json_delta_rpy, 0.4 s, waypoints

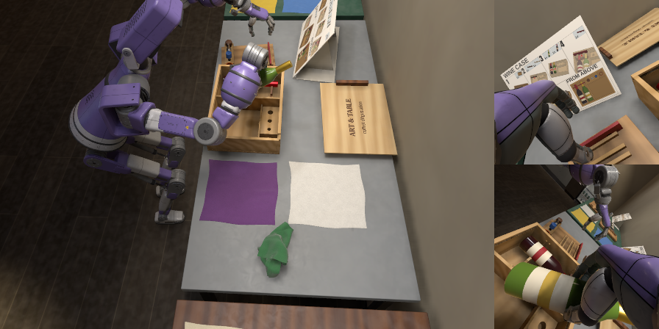R 567 -72 227, 14 2 -99, 9 100 3, 50, tips 13 15 124, 22 79 125, 4 82 126, -12 83 122. L 619 271 171, 7 -1 -100, -100 7 -7, 60, tips 15 -9 124, 21 -85 125, 4 -84 125, -13 -86 122. Base. Camera 452 -1133 1202, 2 56 -83, 99 -10 -4

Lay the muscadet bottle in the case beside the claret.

{"right": {"position": {"x": -18.4, "y": 31.0, "z": -8.9}, "rotation": {"roll": -0.9, "pitch": 9.6, "yaw": -2.4}, "grip": 0.37, "thumb": {"thumb_x": 7.0, "thumb_y": 53.0, "thumb_z": -23.0}, "index": {"index_x": -1.5, "index_y": -30.6, "index_z": -8.1}, "middle": {"middle_x": 0.9, "middle_y": -18.1, "middle_z": -5.5}, "ring": {"ring_x": -0.3, "ring_y": -9.6, "ring_z": -1.1}}, "left": {"position": {"x": -0.4, "y": 0.2, "z": 0.2}, "thumb": {"thumb_x": -0.1, "thumb_y": 0.1, "thumb_z": -0.2}, "index": {"index_x": 0.0, "index_y": 0.2, "index_z": 0.0}, "middle": {"middle_x": 0.0, "middle_y": -0.2, "middle_z": 0.0}, "ring": {"ring_x": -0.1, "ring_y": -0.2, "ring_z": 0.0}}, "base": {"forward": -0.2, "left": 0.0, "turn_left": 0.0}}
